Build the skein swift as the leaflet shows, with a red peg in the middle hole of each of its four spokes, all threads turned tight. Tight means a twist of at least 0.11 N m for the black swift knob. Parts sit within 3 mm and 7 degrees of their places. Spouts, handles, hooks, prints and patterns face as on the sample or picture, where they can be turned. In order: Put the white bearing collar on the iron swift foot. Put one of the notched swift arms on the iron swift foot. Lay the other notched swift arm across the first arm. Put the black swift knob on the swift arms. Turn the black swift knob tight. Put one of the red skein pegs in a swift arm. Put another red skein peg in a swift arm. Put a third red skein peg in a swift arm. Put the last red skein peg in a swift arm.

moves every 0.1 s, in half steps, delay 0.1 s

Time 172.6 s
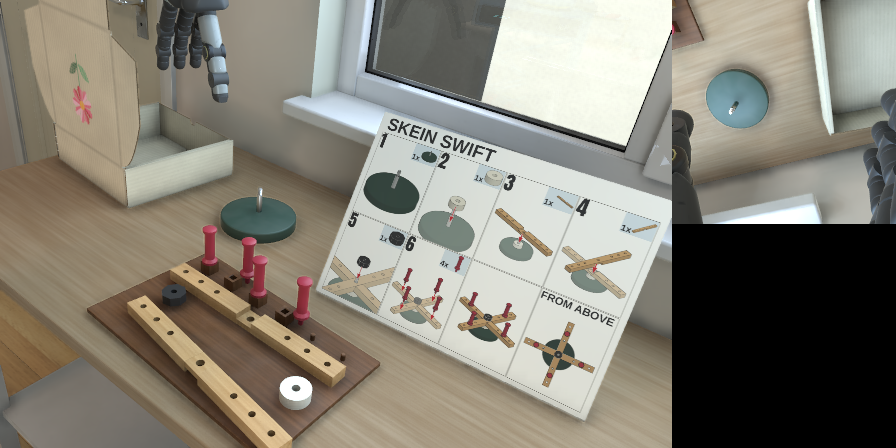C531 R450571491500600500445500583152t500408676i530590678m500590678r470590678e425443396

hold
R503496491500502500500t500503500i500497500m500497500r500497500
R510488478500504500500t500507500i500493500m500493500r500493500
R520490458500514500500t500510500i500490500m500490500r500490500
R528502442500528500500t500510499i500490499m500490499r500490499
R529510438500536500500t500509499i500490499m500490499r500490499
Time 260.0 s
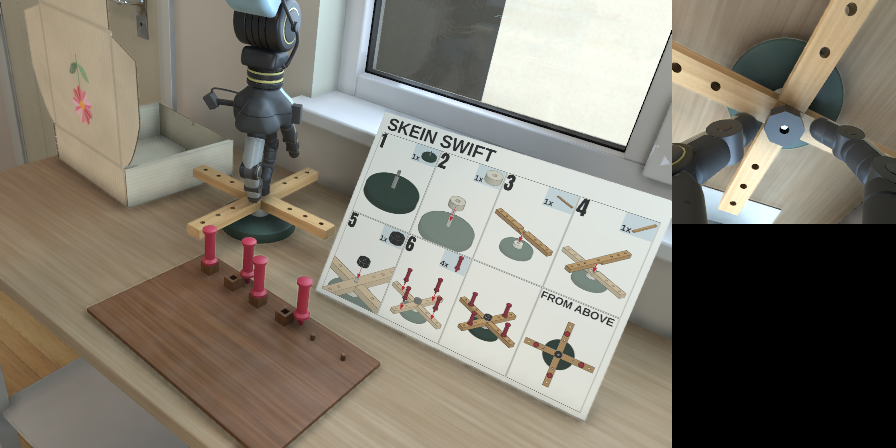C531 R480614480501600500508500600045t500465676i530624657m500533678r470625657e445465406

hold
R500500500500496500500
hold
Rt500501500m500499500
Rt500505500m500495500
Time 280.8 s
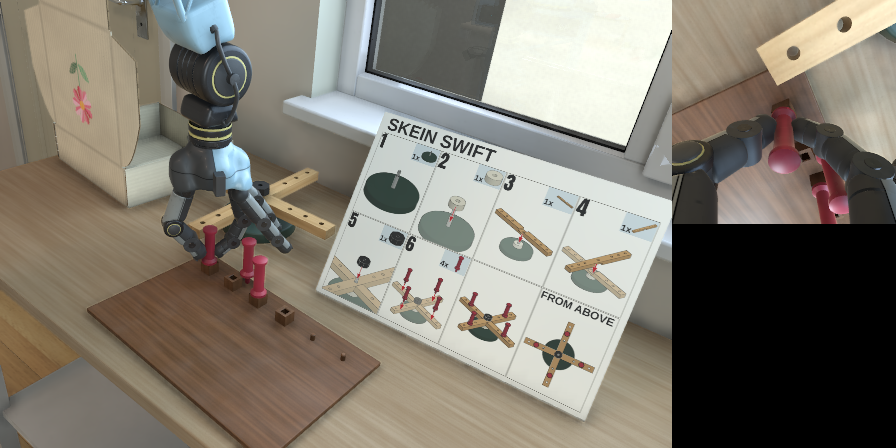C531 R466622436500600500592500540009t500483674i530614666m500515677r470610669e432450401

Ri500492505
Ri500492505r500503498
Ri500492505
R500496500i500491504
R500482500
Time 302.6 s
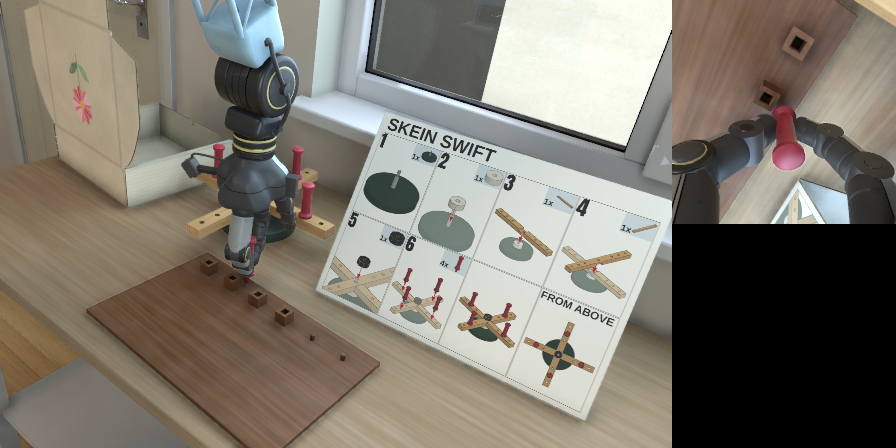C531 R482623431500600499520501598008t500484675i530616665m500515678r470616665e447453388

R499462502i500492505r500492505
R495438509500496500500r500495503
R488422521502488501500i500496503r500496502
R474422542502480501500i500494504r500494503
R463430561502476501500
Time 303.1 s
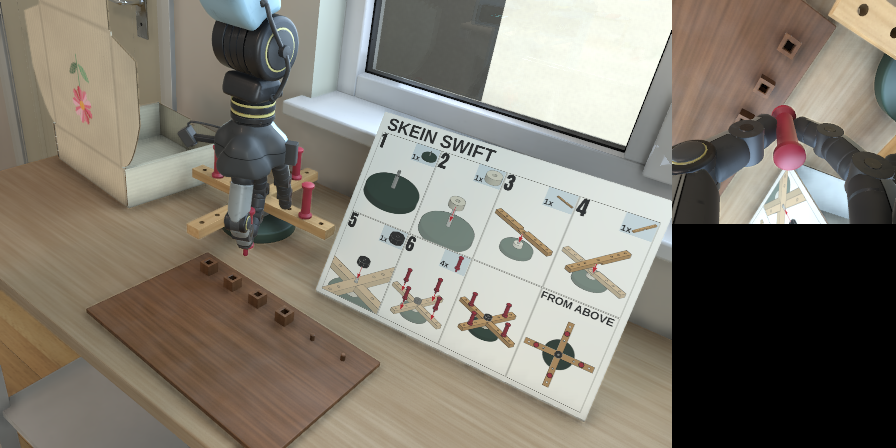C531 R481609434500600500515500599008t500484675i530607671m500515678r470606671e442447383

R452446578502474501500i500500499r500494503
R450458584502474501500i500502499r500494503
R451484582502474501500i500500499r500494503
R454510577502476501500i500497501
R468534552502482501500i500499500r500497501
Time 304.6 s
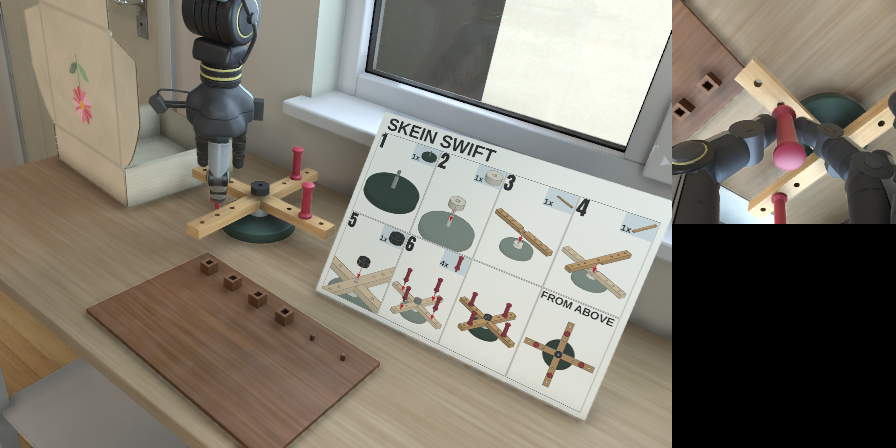C531 R466608459498600506485494599008t500484675i530595676m500515678r470595676e438448390

R498510499
R500508500
R501508498
R500510500
hold
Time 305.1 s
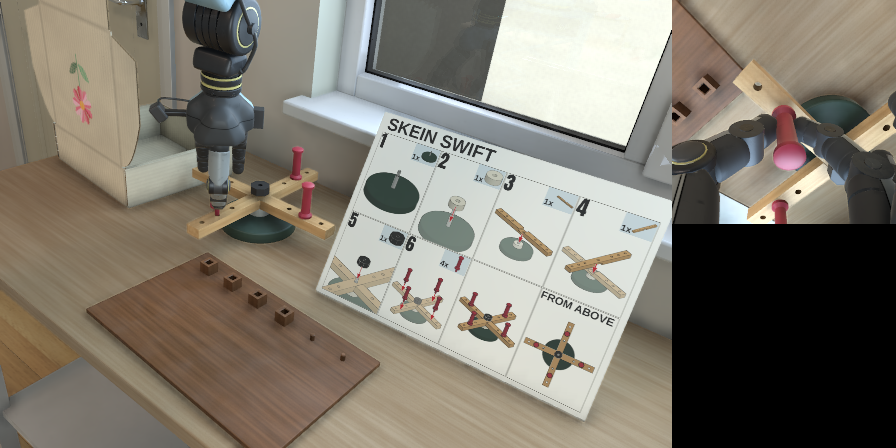C531 R465610458498600507485493599008t500484675i530595676m500515678r470595676e440449391

hold
hold
hold
R501508498
R501514498
R498518499
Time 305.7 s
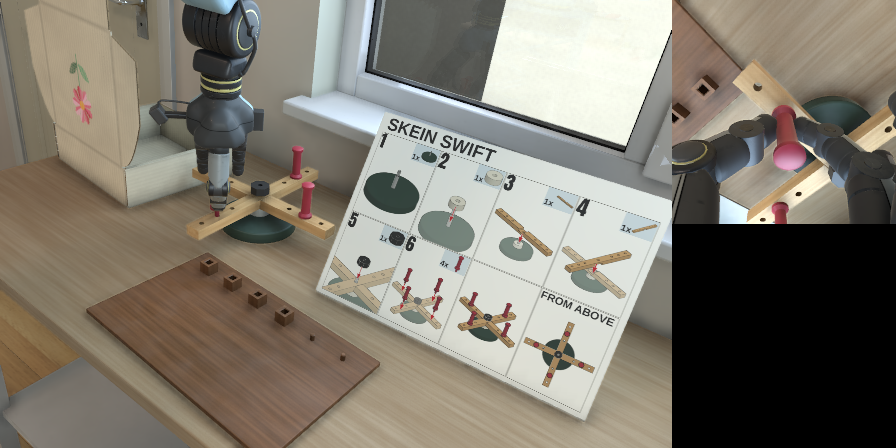C531 R465611458498600507485493599008t500484675i530595676m500515678r470595676e440450391

R498516499
R499520497
R499520497
R496518499
R496514499
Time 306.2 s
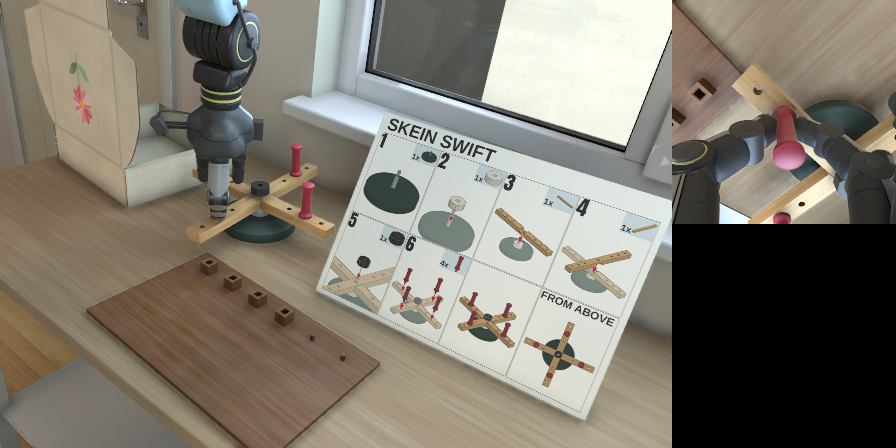C531 R466615458498600507485493599008t500484675i530595676m500515678r470595676e442452393

hold
hold
R500502500
R500494500
R500494500
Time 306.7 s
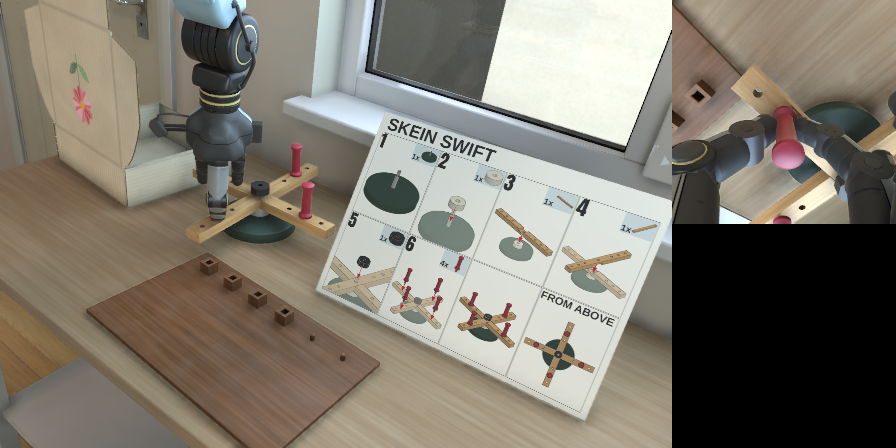C531 R465616458498600507485493599008t500484675i530595676m500515678r470595676e442452393

hold
hold
hold
Rt500513495m500477490
Rt500499500m500499500
R500498500m500501500
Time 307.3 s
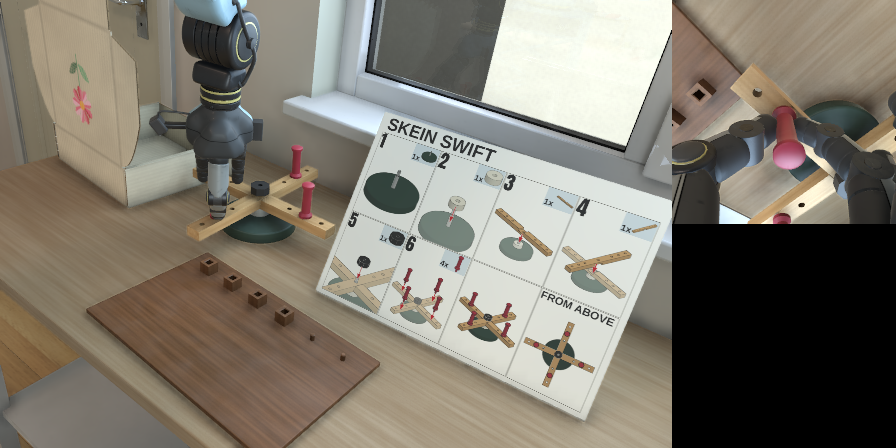C531 R465615458498600507485493599008t500484675i530595676m500516678r470595676e441452393

hold
Rt500500499
Rt500499499m500500499
Rt500495500i500502499m500504500r500502499
R500496500t500490500i500515492m500509499r500515492
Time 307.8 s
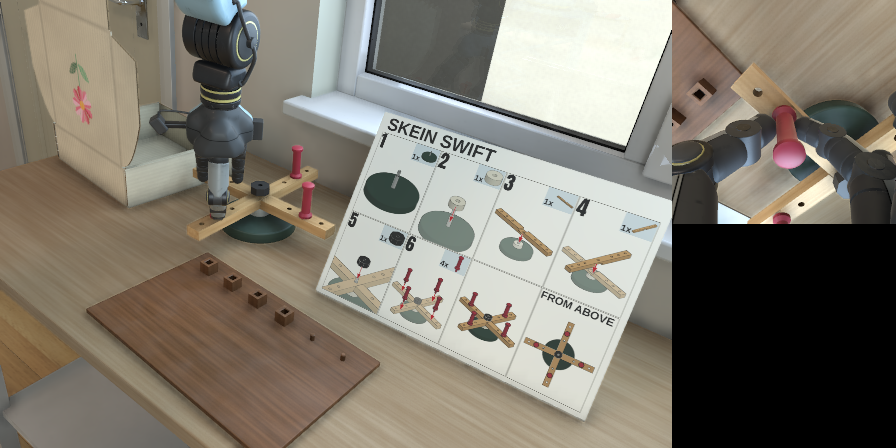C531 R465615458498600507485493599014t500481675i530595676m500518678r470595676e441452393

R500484500t500487501i500517490m500512500r500517491
R500466500t500487501i500516490m500512500r500516490
R500442500t500487501i500514490m500511501r500515489
R499424502t500487500i500513490m500511500r500513490
R499412508t500487500m500511500r500509493
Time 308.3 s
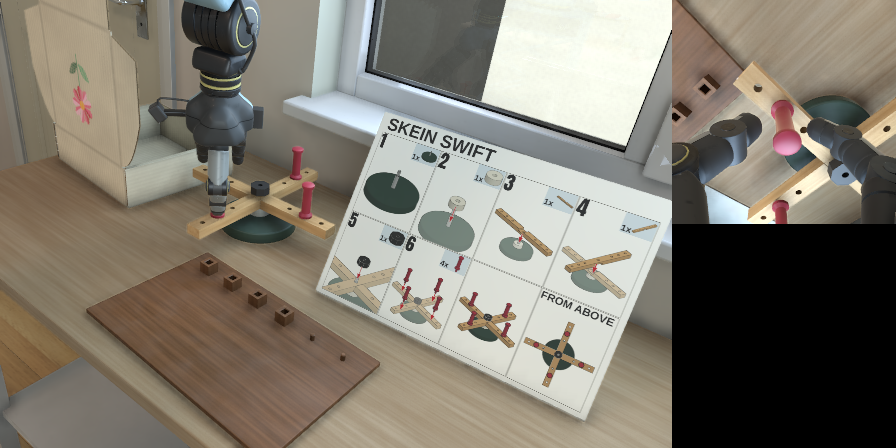C531 R465608458498600507485493599042t500467676i530615665m500532678r470614665e439448390

R493408519496500499500t500489500m500510500r500506496
R484414539494500500500i500503498m500507500
R477420557492500499500
R476430564492500499500
R475438561492500497500
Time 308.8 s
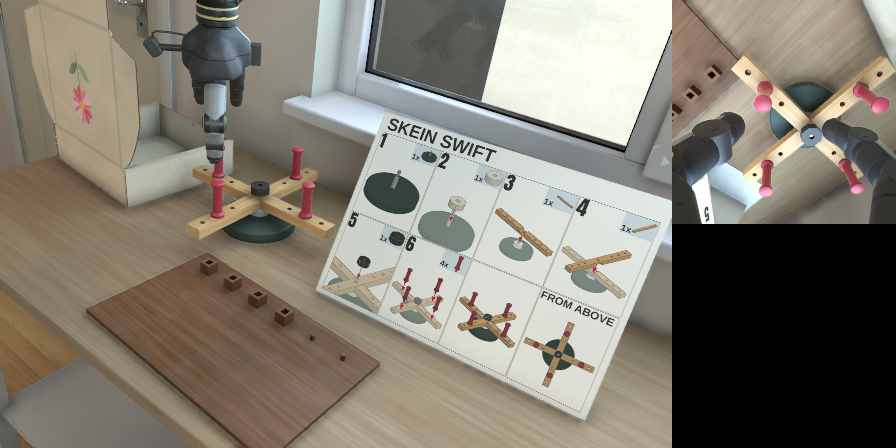C531 R462586465499600504485496599068t500453676i530625657m500545678r470625657e429439385

R479450550494500498500i500501499
R484462539
R492480521
R497492508
hold
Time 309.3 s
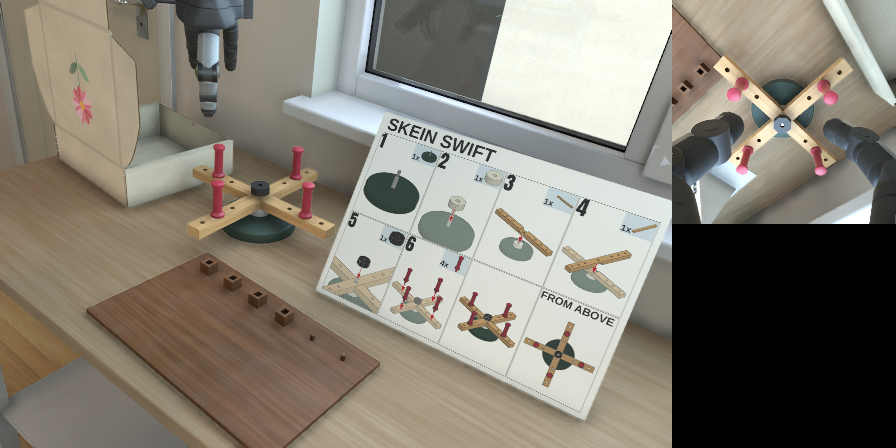C531 R458574477500600500485500599070t500453676i530623658m500545678r470625657e424439390

hold
hold
hold
hold
hold
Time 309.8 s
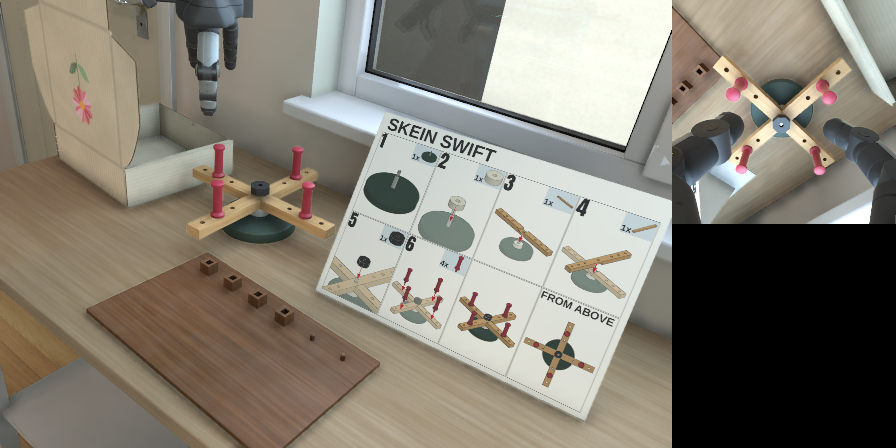C531 R458574477500600500485500599070t500453676i530623658m500545678r470625657e424439389

hold
hold
hold
hold
hold
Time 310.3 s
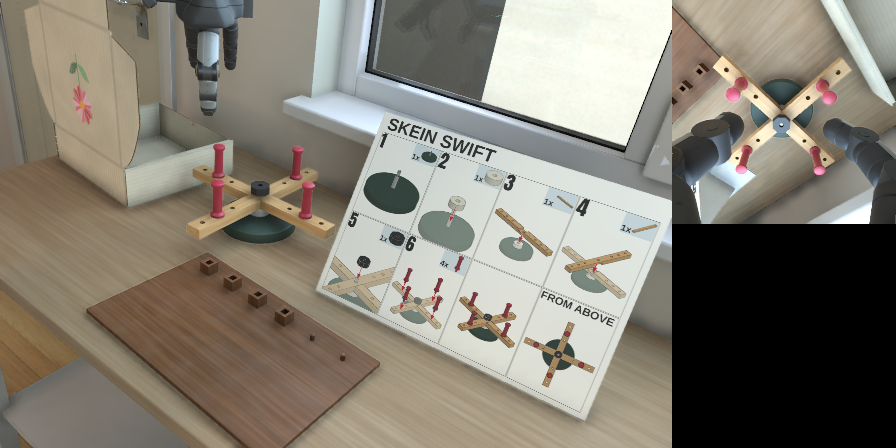C531 R458574477500600500485500599070t500453676i530623658m500545678r470625657e424439389

done
